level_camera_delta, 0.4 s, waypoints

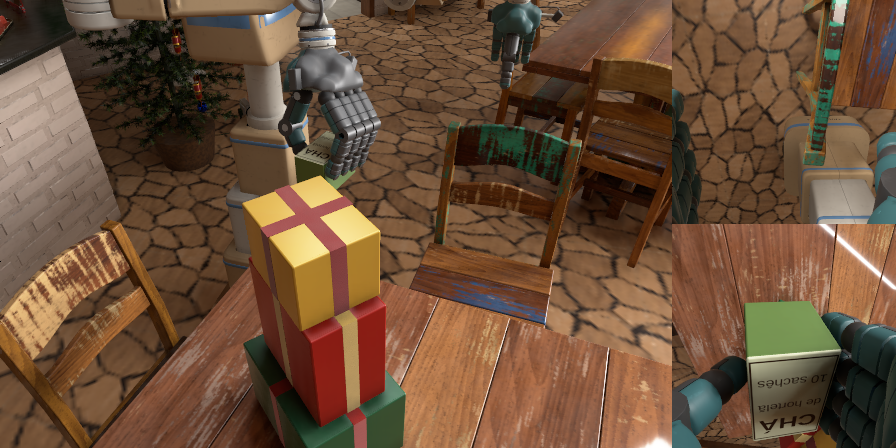R -40 479 799, 2 95 -31, 86 -18 -48, 57, tips 0 -44 180, 43 39 184, 14 39 184, -14 39 184, -43 39 184. L 458 608 1465, 0 100 0, -31 0 -95, 156, tips 0 97 180, 43 -93 183, 14 -93 183, -14 -93 183, -43 -93 183. Camera 1636, -3 62 79, 100 5 0

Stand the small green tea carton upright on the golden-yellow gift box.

R530375432501473499485t500504500i500499500m500499500r500499500l500499500 L500500500
